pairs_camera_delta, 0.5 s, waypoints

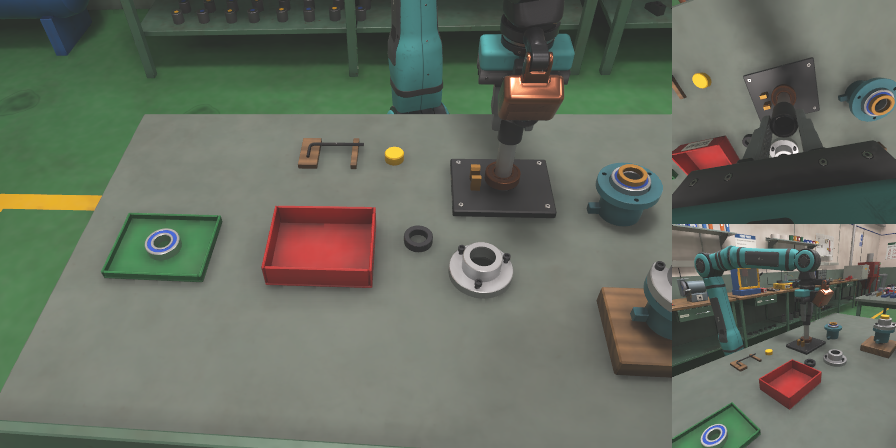R 247 -145 836, 7 68 73, 99 3 -12, 33. Camera 662, -7 -68 -73

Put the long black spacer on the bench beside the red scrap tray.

position x=-52 y=-18 z=-19 rotation rx=+0.7 ry=+6.5 rz=+6.9 grip=-33
